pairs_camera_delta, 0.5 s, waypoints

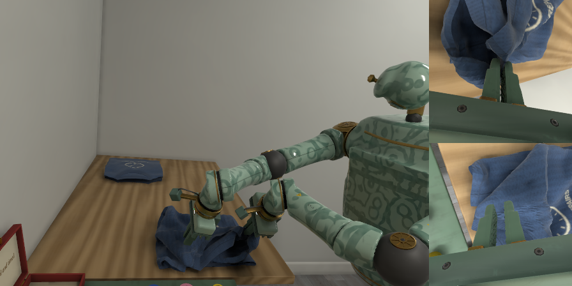R -70 255 891, -40 74 54, -11 -63 77, 12. L 98 249 955, -34 59 73, -7 -79 61, 4. Base. Camera 1319, 11 -98 -19

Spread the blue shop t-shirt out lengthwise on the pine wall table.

R: position x=+8 y=+39 z=-2 rotation rx=-13.7 ry=+1.2 rz=-6.3 grip=+36 | L: position x=+1 y=+0 z=+0 rotation rx=+0.0 ry=+0.0 rz=+0.1 grip=-3 | base forward=+0 left=+0 turn_left=+0.0
